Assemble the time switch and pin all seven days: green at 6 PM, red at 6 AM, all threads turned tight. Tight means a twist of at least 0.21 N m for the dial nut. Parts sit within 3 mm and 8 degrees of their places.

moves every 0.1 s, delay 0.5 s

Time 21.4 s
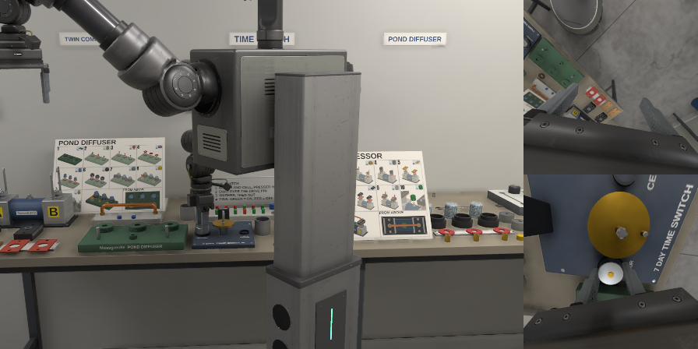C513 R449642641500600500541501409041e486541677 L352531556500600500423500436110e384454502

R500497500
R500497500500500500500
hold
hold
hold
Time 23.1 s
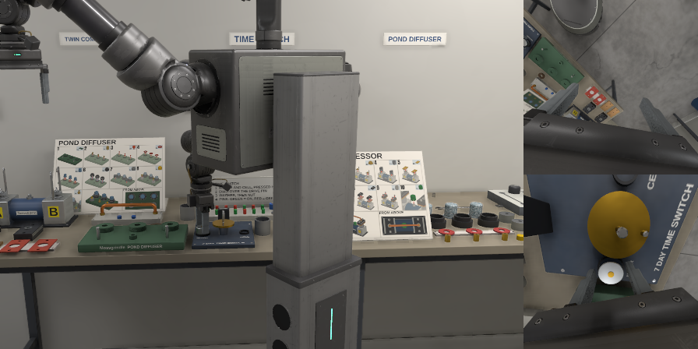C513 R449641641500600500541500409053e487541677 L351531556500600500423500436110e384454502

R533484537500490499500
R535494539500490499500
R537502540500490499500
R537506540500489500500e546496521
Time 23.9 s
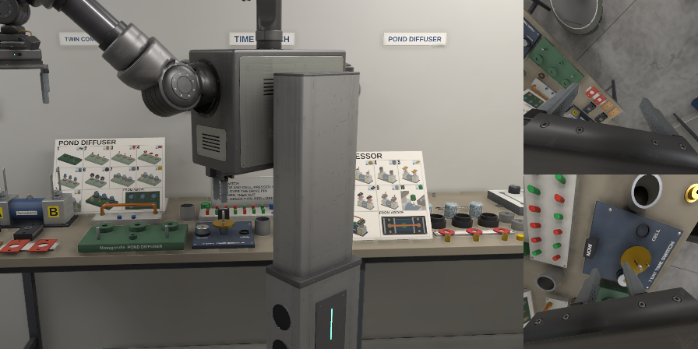C513 R464621659500600500557500418041e503523692 L352531556500600500423500436110e384454502

R536509540500490500500e543498507
R536509540500490500500
R535509539500490500500
R535511538500490500500
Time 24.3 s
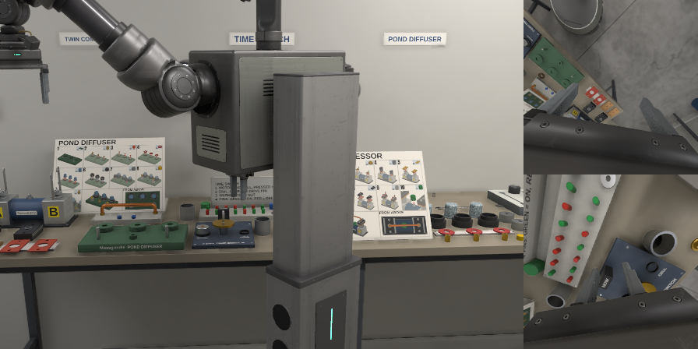C513 R481624677500600500570500428041e527523701 L351531556500600500423500436110e384455503

R531513534500490500500e533512499
R527514529501490500500
R518514519501491500500
R510513511501493500500
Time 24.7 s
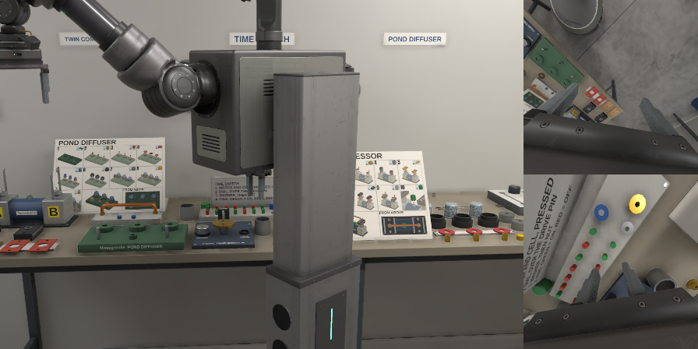C513 R495628694500600500579500439041e544523703 L351531556500600500423500436110e384455503

R503507505
hold
hold
hold
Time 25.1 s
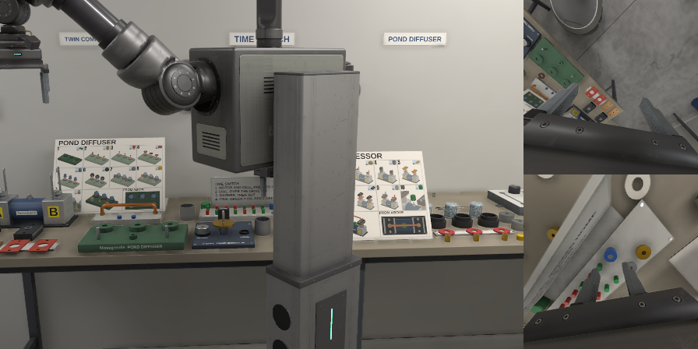C513 R506633705499600500586500449041e554526703 L352531557500600500423500436110e384454502

hold
R501508500
R501516500
R501515500
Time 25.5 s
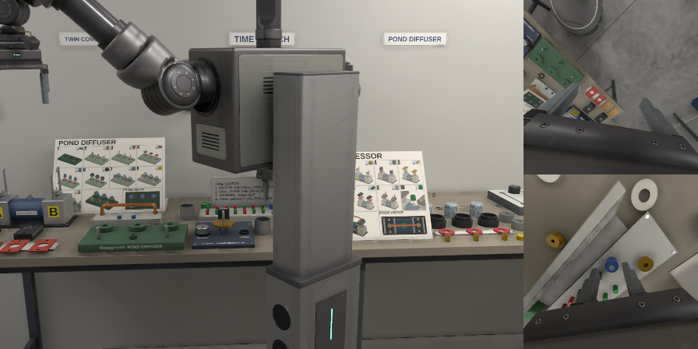C513 R507635707500600500588501453041e555527703 L351531556500600500423500436110e384454502

R500509500500500500500
hold
hold
hold
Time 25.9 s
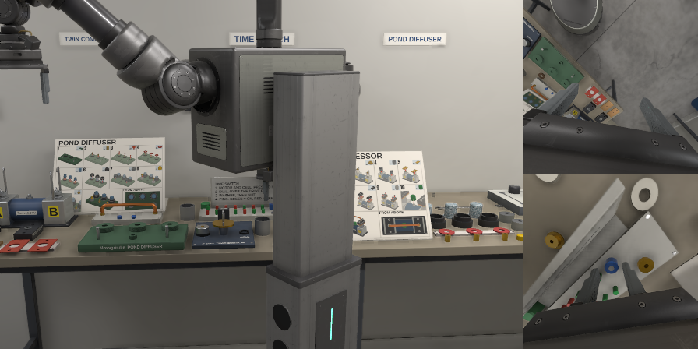C513 R507639707500600500588500453041e554530703 L352531556500600500423500436110e384454502

R500499500500500500460
hold
R500500500
hold
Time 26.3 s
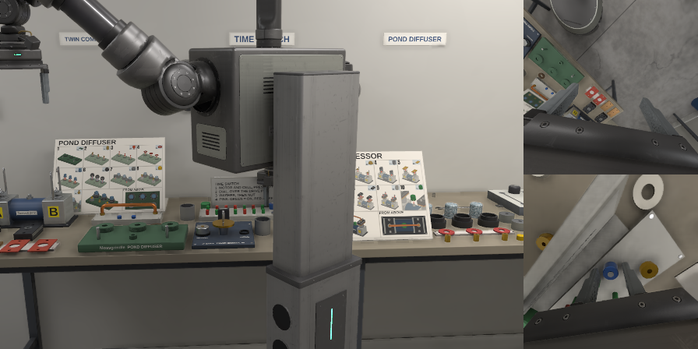C513 R507641707500600500588500453041e554531703 L352531556500600500423500436110e384454502

hold
hold
hold
hold
R500489499
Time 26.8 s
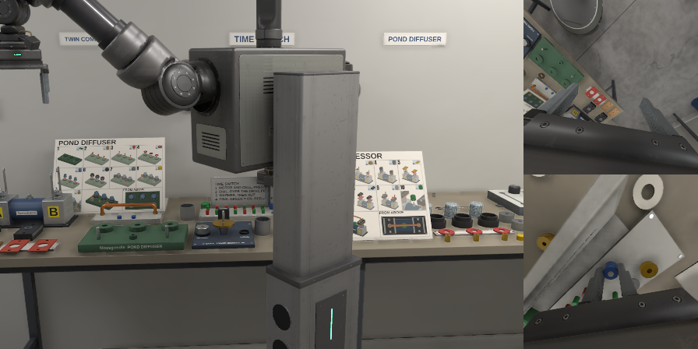C513 R507641707500600500588500453025e554531703 L352531556500600500423500436110e384454502

R498478495
R492473482500502500500
R487476467500505500500e493486502
R483482457500507500500
R482488454499509499500
R481493452499510499500
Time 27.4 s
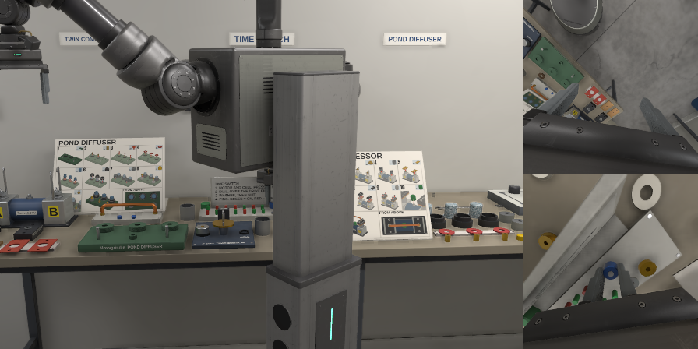C513 R507638707500600500588500453025e554530703 L351531557500600500423500436110e384454502

R481497452499511500500
R482498452500511500500
R481497452500511500500
R481499453500510500500e455506493
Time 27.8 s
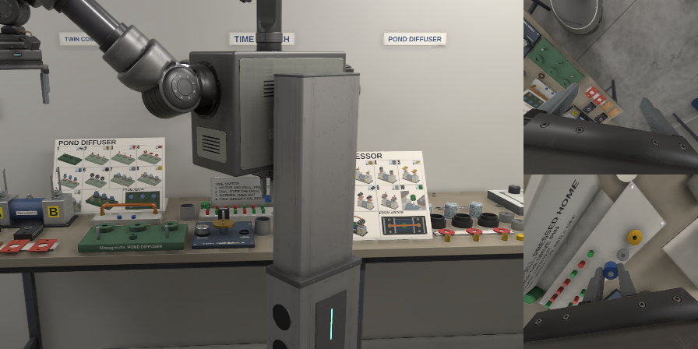C513 R502629693499600501584501446025e552525703 L352531556500600500423500436110e384455503

R481500453499510500500e453508489
R482504453499510500500e452511486
R483510454500511500500e452518483
R485517461500511500500e458521482
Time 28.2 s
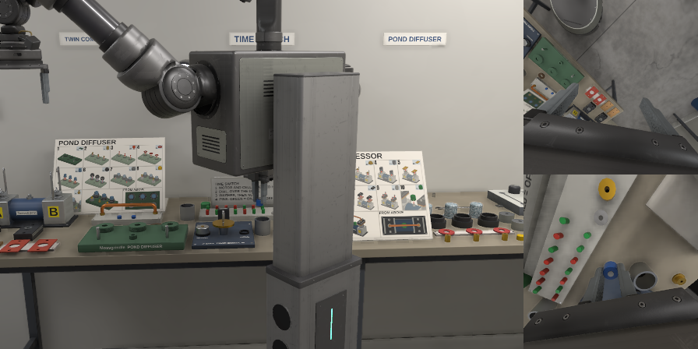C513 R494628673500600500575500434025e540527703 L352531556500600500423500436110e385455503

R488522471500510500500
R493522483499509500500
R498518493500506501500
R500510498500503501500
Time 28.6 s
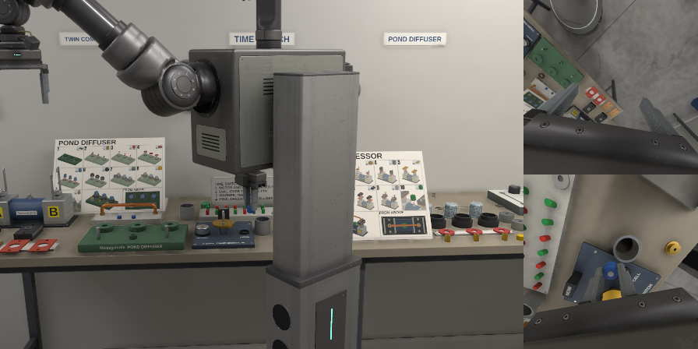C513 R487629654500600500565500424025e521531699 L351531556500600500423500436110e384454502

hold
R500500500
hold
hold
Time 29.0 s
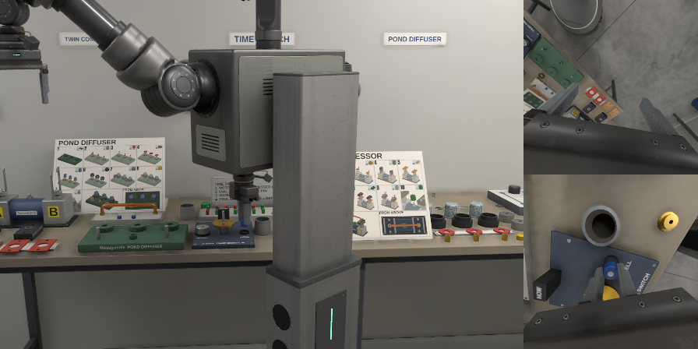C513 R483637643501600500554499416025e508540692 L351531556500600500423500436110e384454502

R500503500
R500506500
R500508500
R500508500
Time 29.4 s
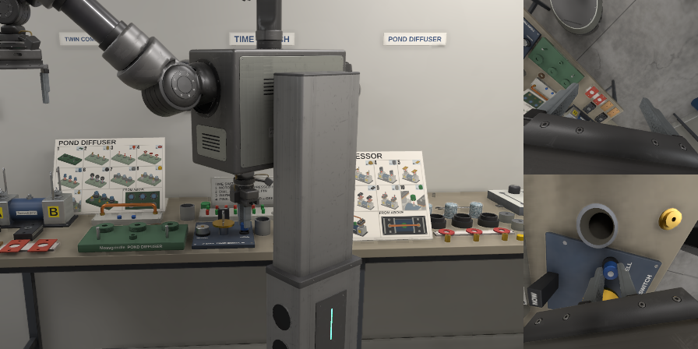C513 R483639643500600500553500415025e508542692 L352531556500600500423500436110e384454502

R500508500
R500507500
R500509500
R500512500
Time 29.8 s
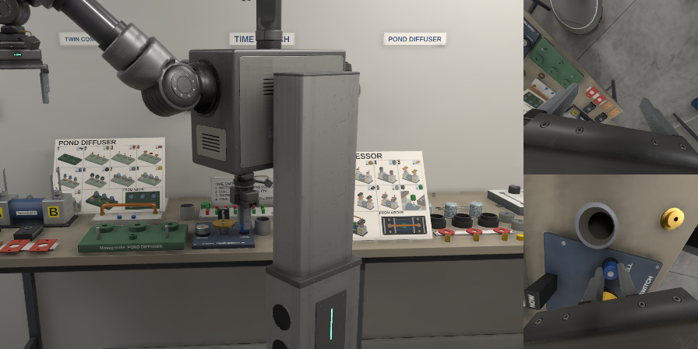C513 R483640643500600500553500415025e508543691 L352531556500600500423500436110e384454502

hold
hold
R500510500
hold
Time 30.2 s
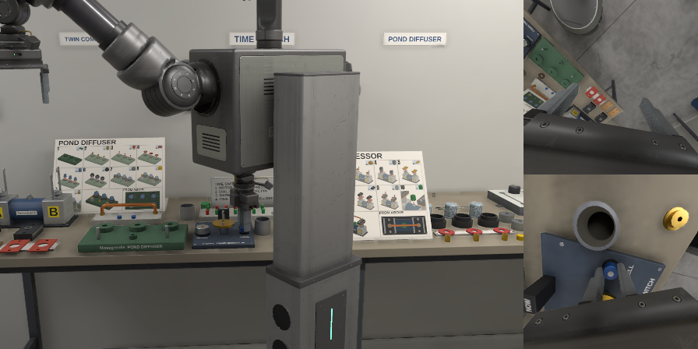C513 R483642643500600500553500415025e509545691 L352531556500600500423500436110e384454502

hold
R500504500
R500499500
R500497500
hold
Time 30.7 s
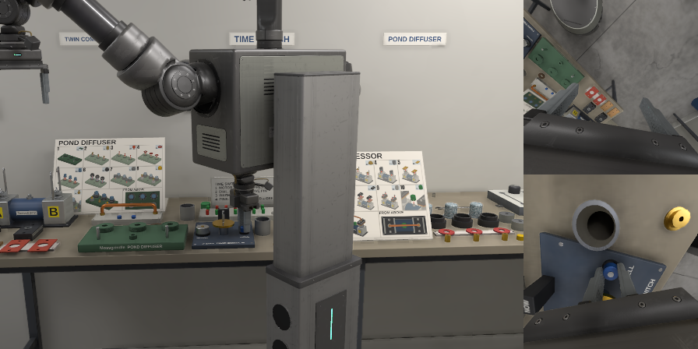C513 R483642643500600500553500415025e509545691 L352531556500600500423500436110e384454502

hold
hold
hold
R500498500
R500499500500501500513
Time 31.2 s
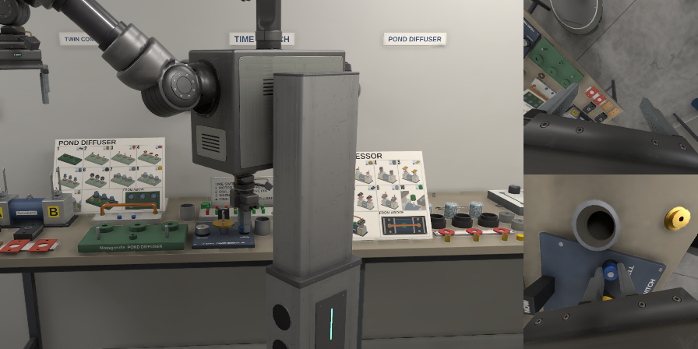C513 R483642643500600500553500415025e509545691 L351531557500600500423500436110e384455502

hold
hold
hold
R501499500
R501489501
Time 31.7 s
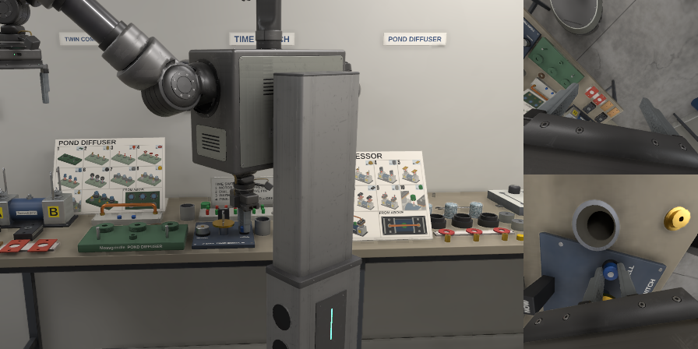C513 R483642643500600500553500415025e509545691 L351531556500600500423500436110e384454502

R501477503
R501467511500498500500e503468509
R503464522500496499515
R507472536500494499500
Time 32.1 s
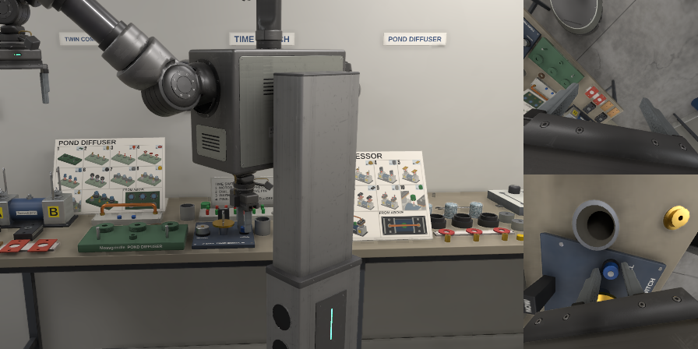C513 R483642643500600500552500415038e509545691 L351531556500600500423500436110e384454502

R511483548500492500500
R513493554500491500500
R515497556500491500500
R519499553500491500500
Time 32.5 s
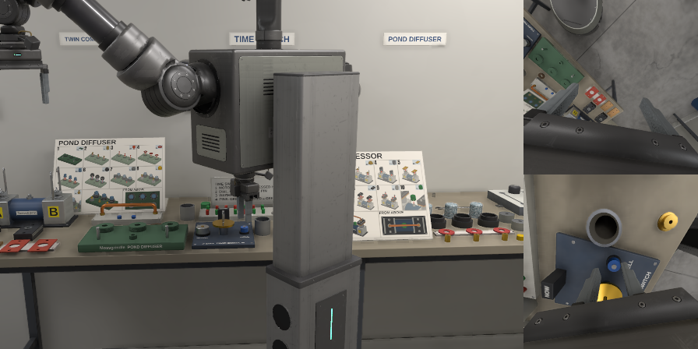C513 R483632646500600500554500416038e509538693 L351531556500600500423500436110e384454502

R524499550500491500500e547490507
R532500543500491500500e547491504
R540500538500491500500e549493501
R547501533500491500500e552496498
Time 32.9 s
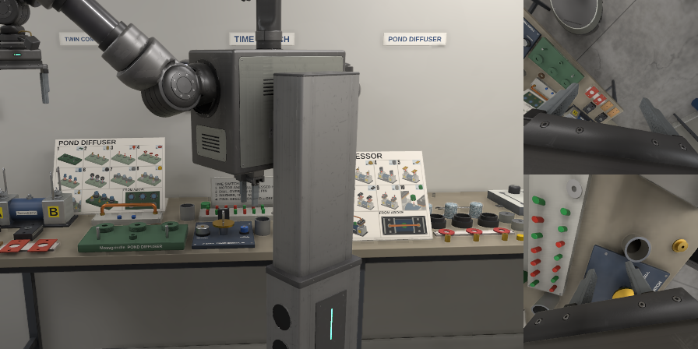C513 R487625665500600500563500422053e525528700 L352531556500600500423500436110e384455502

R550502527500491500500e554495496
R553501522501491500500
R553500519501491500500
R553500516500491500500
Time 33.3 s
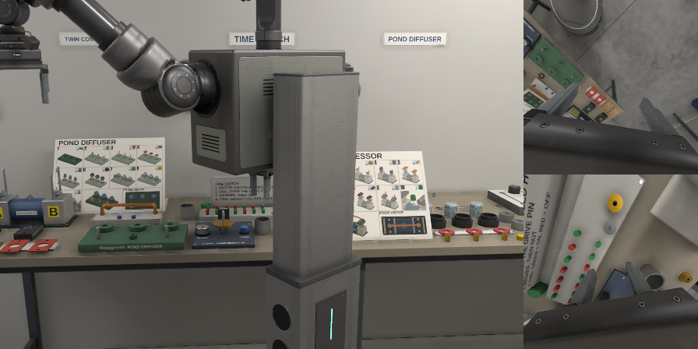C513 R498625685500600500572500431053e544524703 L351531556500600500423500436110e384455502

R555502513500491500500e554504480
R556502511500491500500e554505477
R556502511500491500500e550503475
R555502510500491500500e545502474
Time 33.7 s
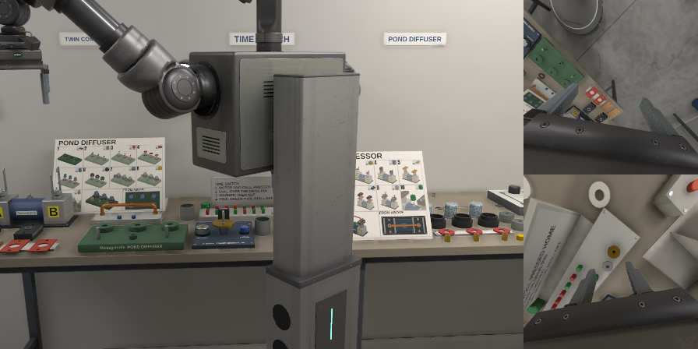C513 R519626696500600500581500441053e566523702 L352531557500600500423500436110e385455503

R556501510501491500500e542499473
R556501510501491499500
R554501510500491500500
R555501511500491500500
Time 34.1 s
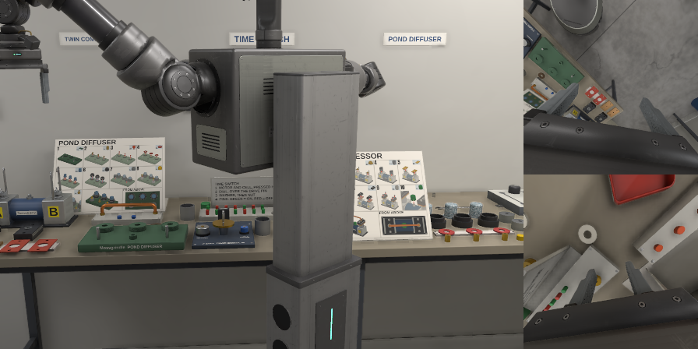C513 R541626702500600499587500451053e589523694 L351531556500600500423500436110e384454502

R556502512500491500500
R556502514500490499500
R554502516500490499500
R553501518500491500500
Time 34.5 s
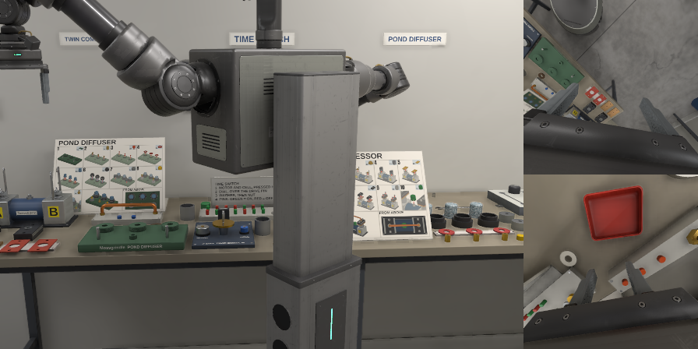C513 R564627706500600500593500463053e607523683 L352531556500600500423500436110e384454502

R553502520501491500500
R550502524501491500500
R548502529501491499500
R546505532500491499500
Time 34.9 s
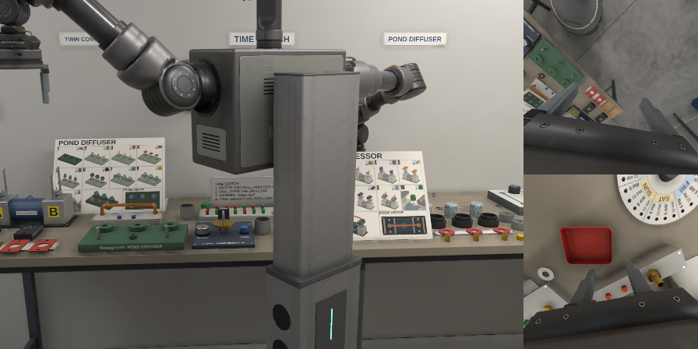C513 R586628712500600500597500476053e618524673 L352531556500600500423500436110e384454502

R544509532500491499500
R534516527500491499500
R523522520501491500500
R511524511501492500500
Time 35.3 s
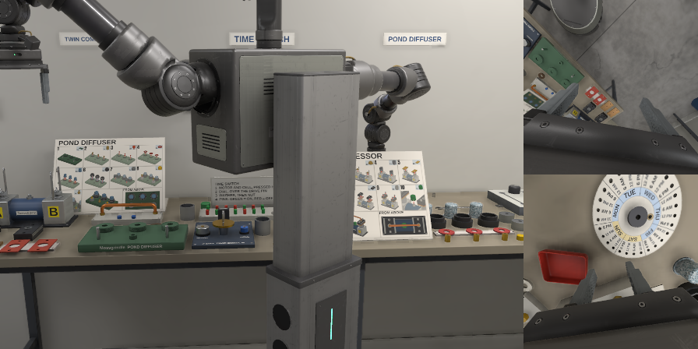C513 R607628720499600500599501488053e620524671 L352531556500600500423500436110e384454502

R504520504500494499500
R500511500500497499500
hold
hold
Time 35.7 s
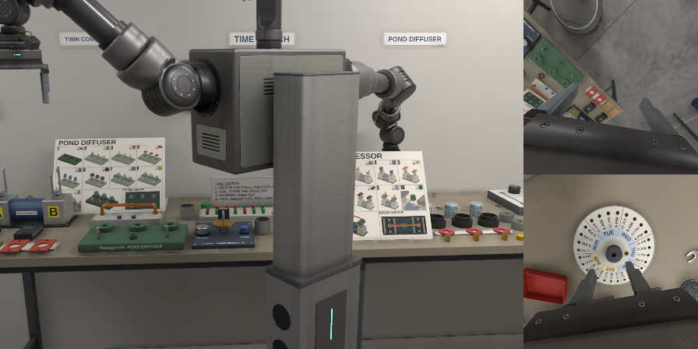C513 R623633732500600499600500500053e610527680 L352531557500600500423500436110e384454502

hold
hold
R499509500
R498516500
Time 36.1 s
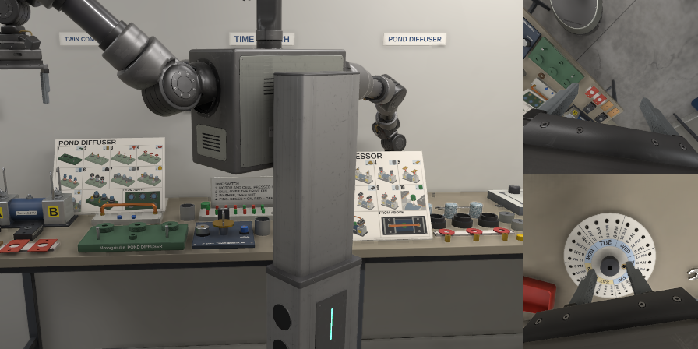C513 R625640734500600500600500508053e604534684 L352531556500600500423500436110e384454502

R498515500
R499508501
hold
R500501500
hold
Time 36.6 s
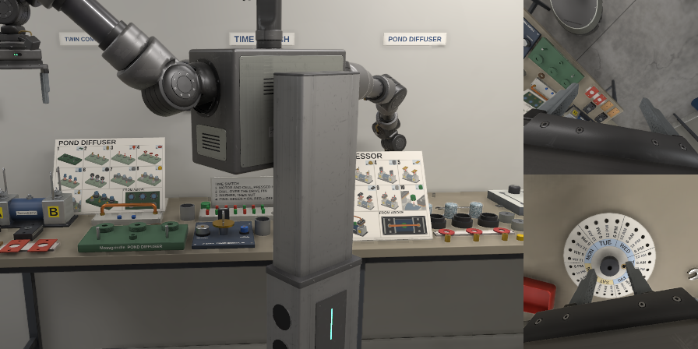C513 R625640734500600500600500507053e604534684 L352531556500600500423500436110e384454502

R500500500500500500460
R500500500500500500460
R500500500500500500460
R500500500500500500460
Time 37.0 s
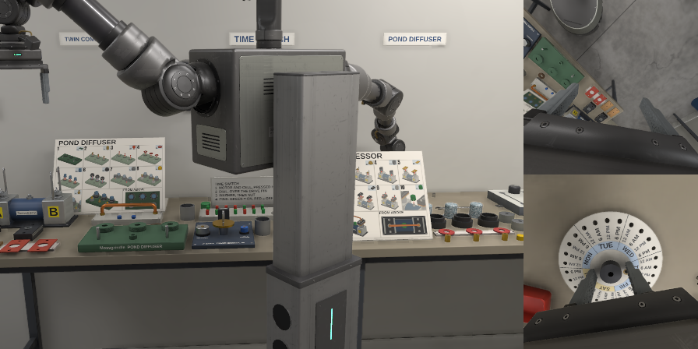C513 R625645734500600500600500508053e602538685 L352531557500600500423500436110e384454502

R500499500500500500465
hold
hold
hold
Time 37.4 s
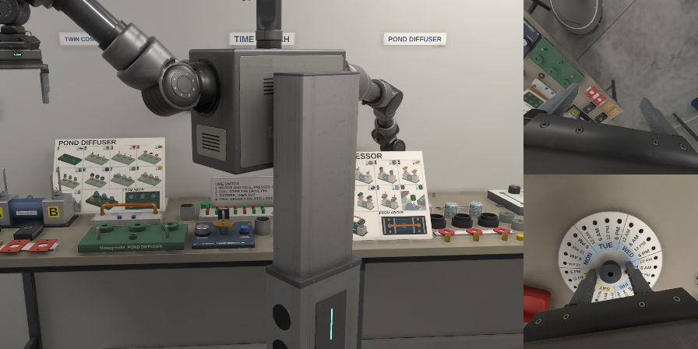C513 R625645734500600500600500508050e602538685 L352531556500600500423500436110e384454502

hold
hold
hold
R500498499
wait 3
R499487500
R499474500
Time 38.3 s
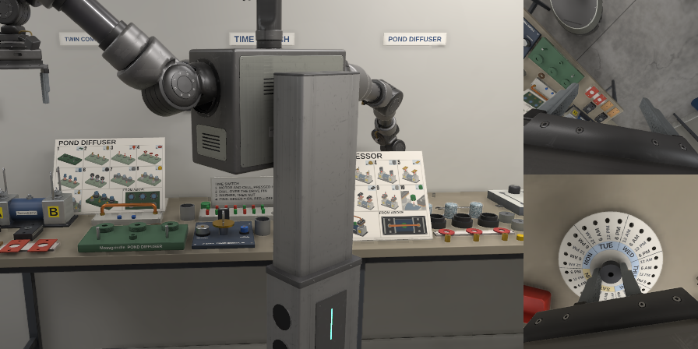C513 R625645734500600500600500508033e602538685 L352531557500600500423500436110e384454502

R498460497500502500500
R494454492500504501500
R483455483500507501500
R472460474500508500500
R463469467500509500500
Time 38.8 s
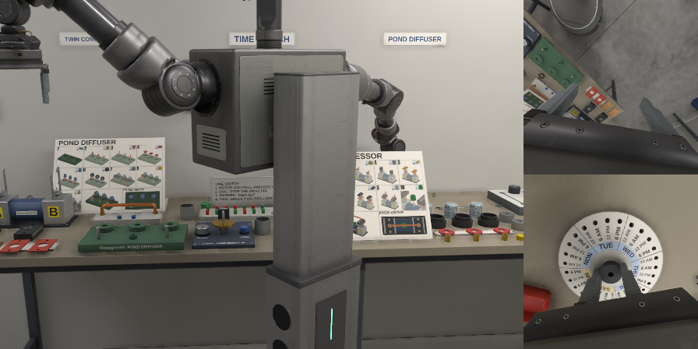C513 R625644734500600500600500508033e603536685 L352531557500600500423500436110e384454502

R458477464499509501500
R453484466499509501500
R450487470499509500500
R445488475500510500500
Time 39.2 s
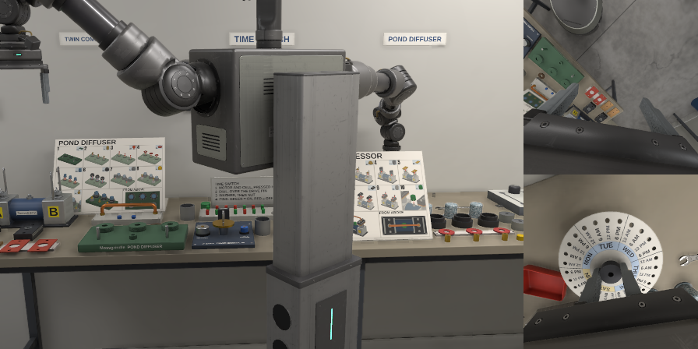C513 R622627731500600500600500502033e613525678 L352531557500600500423500436110e384454502

R444488480500510501500
R441488485499510501500
R441489488499509501500
R440489491499509500500
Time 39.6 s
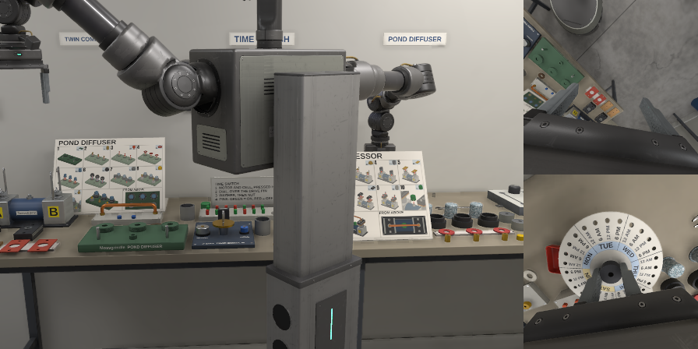C513 R606617718500600500599500490033e624523665 L352531556500600500423500436110e384454502

R440490493499509500500
R439490494500510500500
R440491494500509500500
R441491494500509501500e458493532 Le500500501
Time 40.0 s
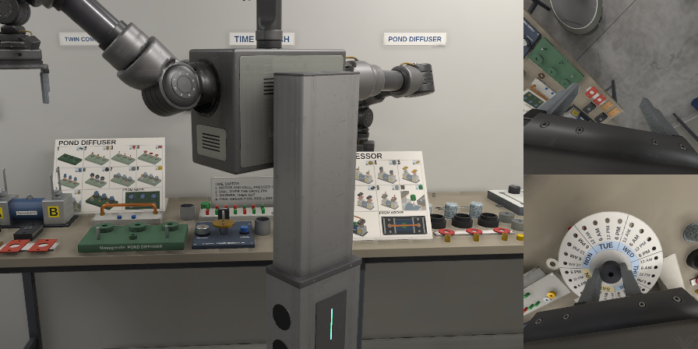C513 R584612709500600501597500476033e623522668 L352531556500600500423500436110e384454502

R440492493499509501500e453487531
R440493493500509501500e448481530 Le500500501
R440494492500509500500e443480528
R441495492500510500500e441486523
